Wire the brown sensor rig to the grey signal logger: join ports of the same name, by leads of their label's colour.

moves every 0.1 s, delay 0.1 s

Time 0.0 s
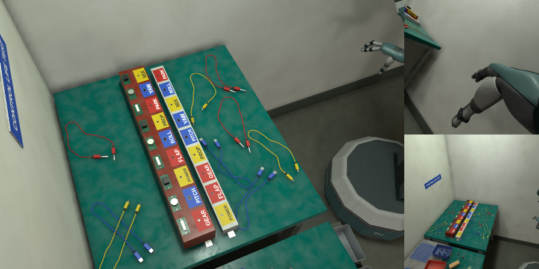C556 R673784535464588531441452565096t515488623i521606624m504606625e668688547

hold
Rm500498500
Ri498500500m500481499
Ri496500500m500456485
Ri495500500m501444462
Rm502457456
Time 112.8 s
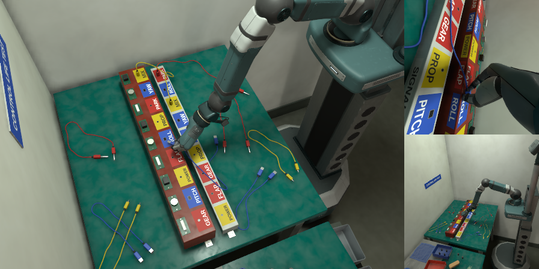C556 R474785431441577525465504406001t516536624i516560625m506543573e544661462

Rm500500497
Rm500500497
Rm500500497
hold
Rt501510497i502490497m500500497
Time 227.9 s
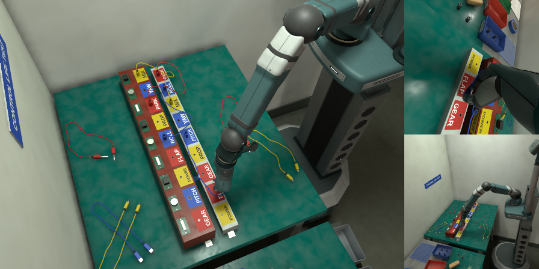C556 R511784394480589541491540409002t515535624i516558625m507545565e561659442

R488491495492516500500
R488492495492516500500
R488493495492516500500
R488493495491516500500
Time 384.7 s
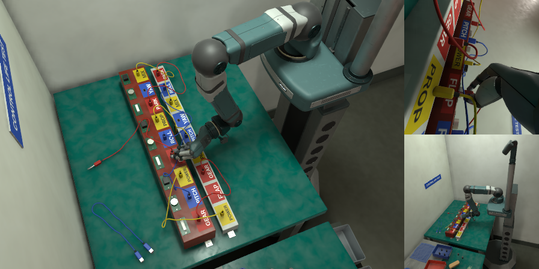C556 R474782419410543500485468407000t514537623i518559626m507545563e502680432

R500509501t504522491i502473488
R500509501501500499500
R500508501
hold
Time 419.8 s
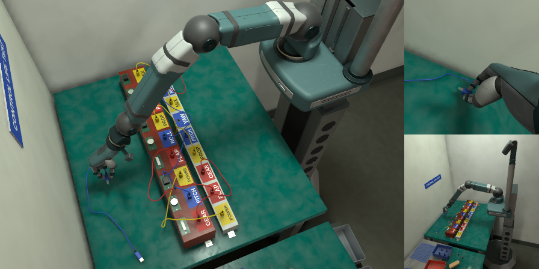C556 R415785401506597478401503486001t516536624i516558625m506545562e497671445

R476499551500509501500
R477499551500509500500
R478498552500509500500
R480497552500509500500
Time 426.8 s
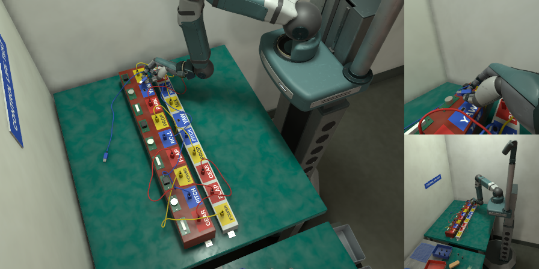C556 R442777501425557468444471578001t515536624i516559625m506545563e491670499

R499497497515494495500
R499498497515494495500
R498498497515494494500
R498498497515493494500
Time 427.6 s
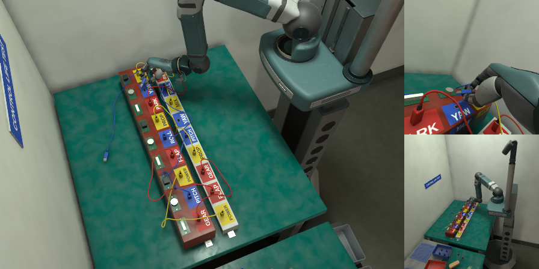C556 R441776499440579486427452548001t515536624i516559625m506545563e493662496

R499499497515492495500
R498499496515492495500
R498500496515492495500
R498500496515492496500
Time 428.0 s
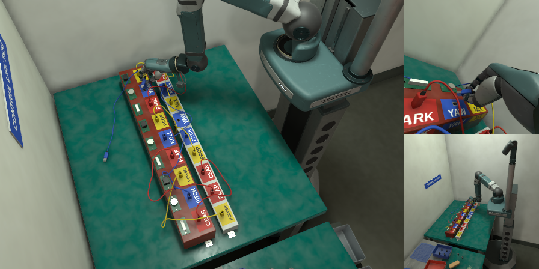C556 R441776498448586500417450525001t515536624i516558625m506545563e494658494

R499500496514492496500
R499500496514492495500
R499500497515492495500
R499500497515491496500
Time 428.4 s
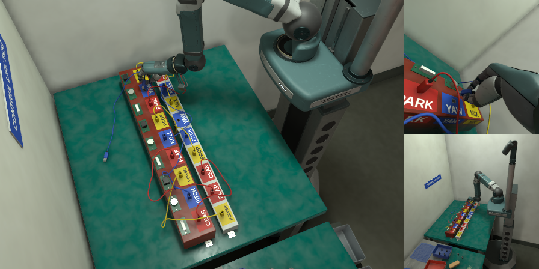C556 R441776497453587514412452503001t515536624i516558625m506545563e494655492

R499501496514491496500
R499501496514491496500
R499501497515491496500
R499502497514491496500
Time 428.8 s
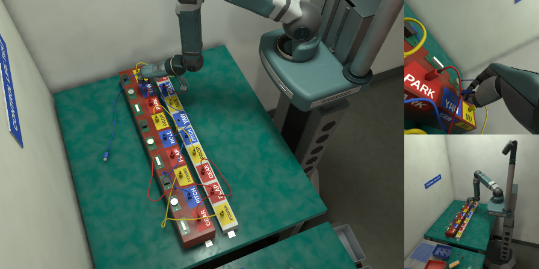C556 R440777496456585528411460481001t515536624i516558625m506545563e495654490

R500503497514491496500
R500504497514491496500
R500504498513491496500
R500503499508494497500
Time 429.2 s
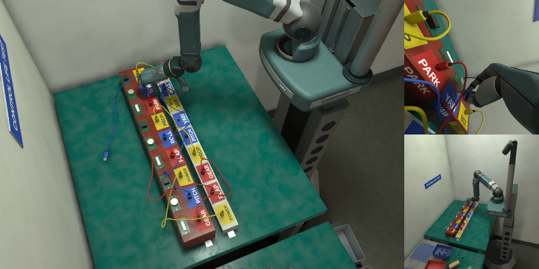C556 R440778495456580540413471461001t515536624i516558625m506545563e495654488

R500501499503498499500
hold
hold
hold
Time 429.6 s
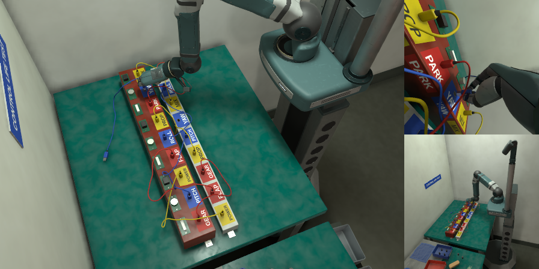C556 R440778495456579543414475456001t515536624i516558625m506545563e495654488

hold
hold
hold
hold
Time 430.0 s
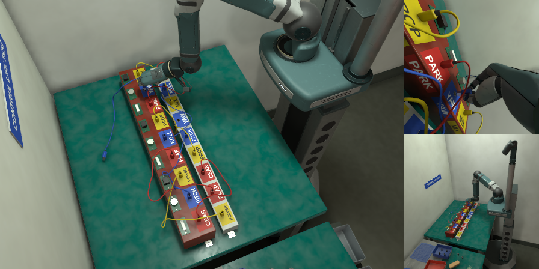C556 R440778495456579542414475457001t515536624i516558625m506545563e495654488

hold
hold
hold
R500500501496503498500
R499500502491506496500
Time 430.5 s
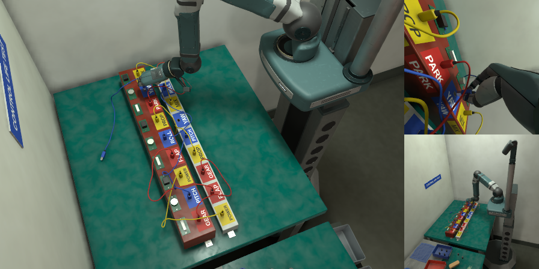C556 R440778495456579542414475457001t515536624i516558625m506545563e495654488

R498500503490507496500
R498499503490507496500
R499500502490507495500
R499501502491507495500
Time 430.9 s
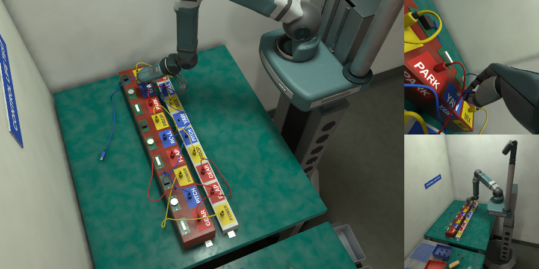C556 R440779496466588533408475471001t515536624i516558625m506545563e496651489

R499502501494504497500
R499503500
R500502501500500500500
R501501502
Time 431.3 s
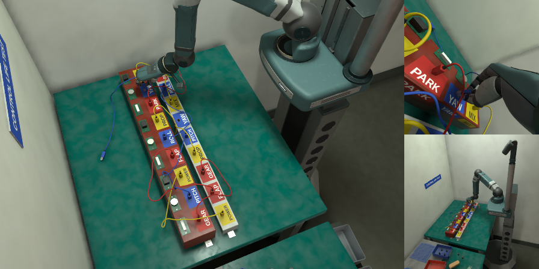C556 R440780496471591529405477477001t515536624i516558625m506545563e497650489

R500501502
R498500502
R498500502501499501500
R500501502503498501500
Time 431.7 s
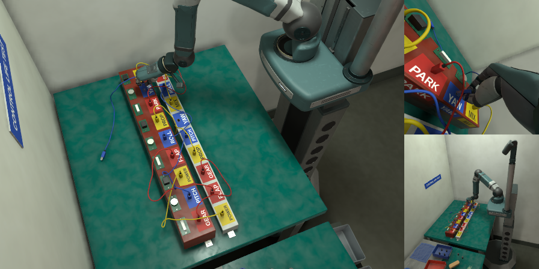C556 R440780497471591529405477477001t515536624i516558625m506545563e497651490

R501501500505496502500
R501501499507495502500
R501502498507495502500
R501503498506496502500
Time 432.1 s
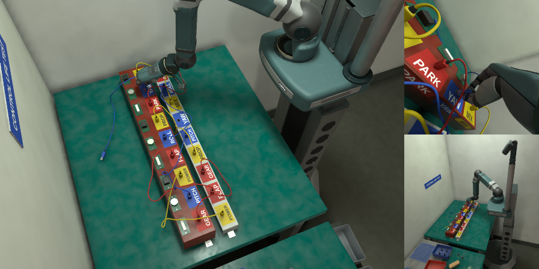C556 R439780497467588534407476471000t516536624i516559625m506545563e496652490

R501503497504497501500
R501503496
R502503496501499500500
R502502497
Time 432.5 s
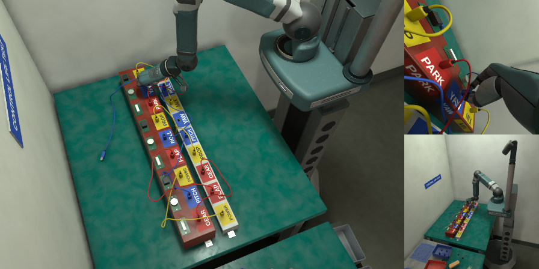C556 R440781496463585537410476465000t515536624i516559626m506545563e495653489

hold
hold
R501502499
hold
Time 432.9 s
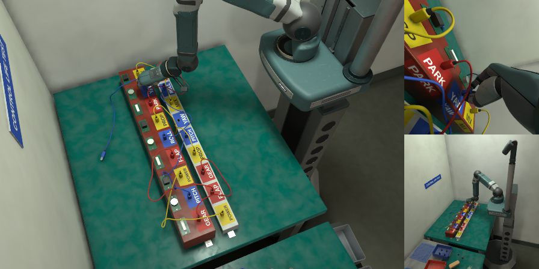C556 R440781496463585538410476464000t515536624i516559626m506545563e495654489

Rt502516494i503483493
R501503499500500500500t503524490i504476489
R502505498t503525490i504475489
R502506499
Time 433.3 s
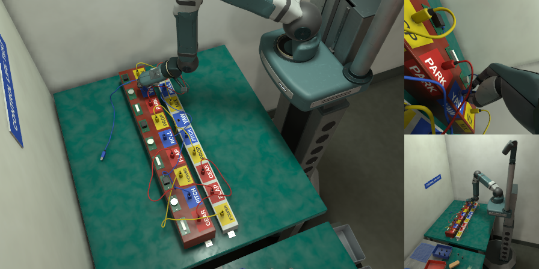C556 R440782495462585538410476464000t515537624i517558625m506545563e495654488

R502507499500500499500
R502509499
R502510500
R500509499
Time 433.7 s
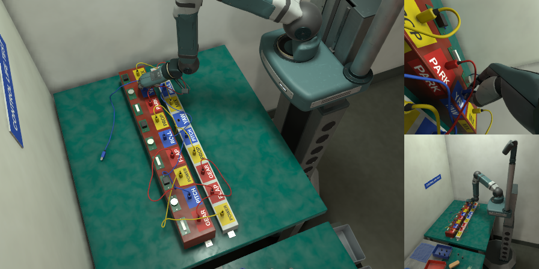C556 R440783495462584538410476463000t514538624i516559626m506545563e494656488

hold
R501505498
R502506498
R503506499
R504506500t505524490i505473488
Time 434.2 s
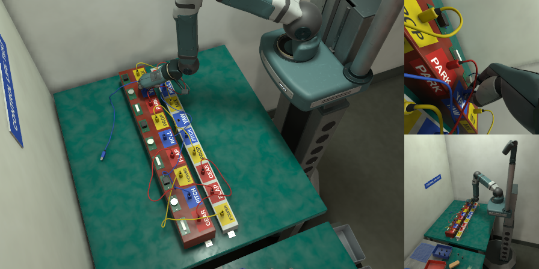C556 R440784495462584537410476463000t513538624i516559626m506545563e494657488

R503506501
R502506502
R501506502
R499507501
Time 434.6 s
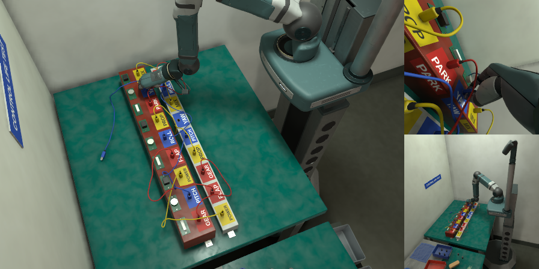C556 R441784495462584538410475464000t513540623i516560626m506545563e494657488

R500507500
R501507499
hold
hold
R501508500
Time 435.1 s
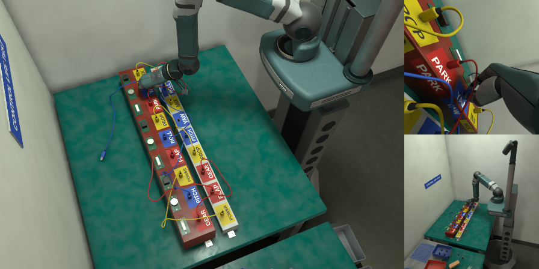C556 R441784495462584538410475463000t513539623i516560626m506545563e493657488

R501509500
R501510500
R501509500
R500504500
R500500500
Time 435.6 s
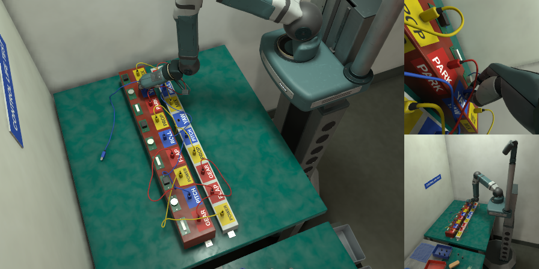C556 R441784495461584538410475463000t513540623i516560626m506545563e493657488

R500500500t504515494i503480492m500500502
Rt502500499i501495498m500500504
Rt502489500i500506499m500499510
Rt502488501i500508500
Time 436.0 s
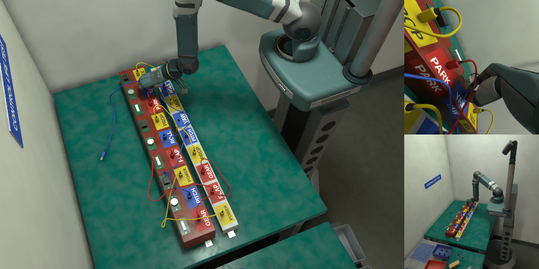C556 R440783495462585538410476463000t514538624i515560626m506544565e494656488

Rt501487501i499508500
Rt500494500m500500503
R500500500t500496500i499501500m500500503
R500499500i500499500
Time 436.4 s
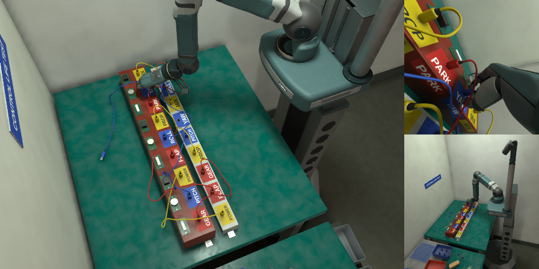C556 R441784495463585537410476464013t515528624i515568625m506543573e494656488

R501493498t501498501
R503486496500499500500t500500501
R506478494t500501500
R507473493500499500500m500500499
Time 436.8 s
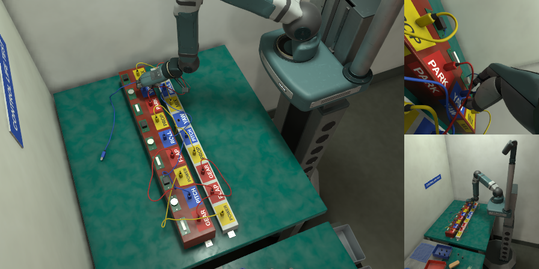C556 R441780494462585537410477463016t515525625i515568625m506543575e495653488

R507471493500499500500
R507474493500499500500
R505484496500499500500
hold
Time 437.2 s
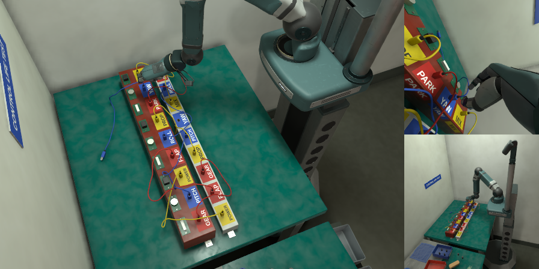C556 R444768491462585536411476461015t515526624i515567625m507543574e502641486

R499500500
hold
hold
hold
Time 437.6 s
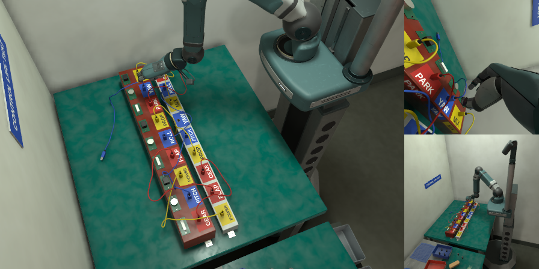C556 R445767491462585536411476461015t515526624i515567625m507543574e503640485

R497491496494503500500t500499500i500501500
R493482491488506499500
R490485485485507499500
R486493480484507499500
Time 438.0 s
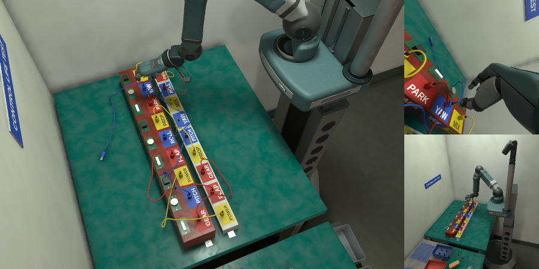C556 R443763488464589528409473469016t515525624i515568625m507543574e505637485

R483499476483507498500
R483503473483507498500
R482507472483507499500
R481509471483507498500
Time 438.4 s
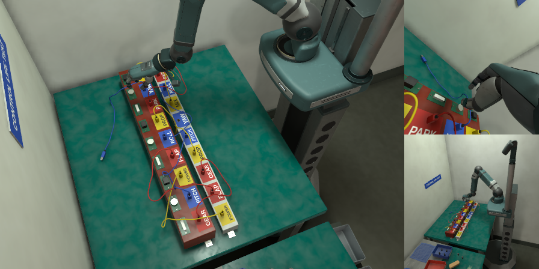C556 R436763476469595508406470487016t515525624i515568625m507543574e505636481

R481512470484507497500
R481513470484507498500
R482516470484507498500
R482518471484507497500
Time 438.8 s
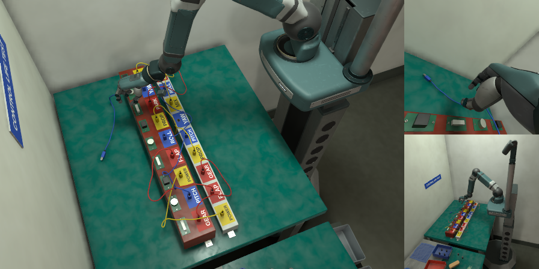C556 R428768463472595487404473505016t515525624i515568625m507543574e501643475

R481519471484508496500
R482520471484508496500
R483523472485508497500
R483525474485508497500
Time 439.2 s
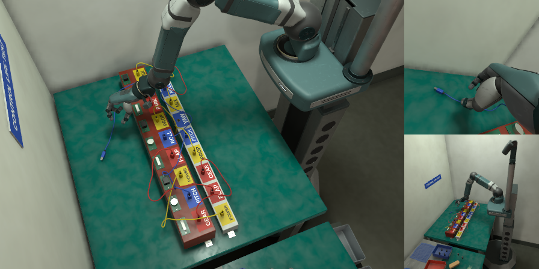C556 R420777449475591468404482522016t515525624i515568625m507543574e496653469

R484527476485509496500
R487528479486509495500
R490529485487509496500
R494527491489508497500
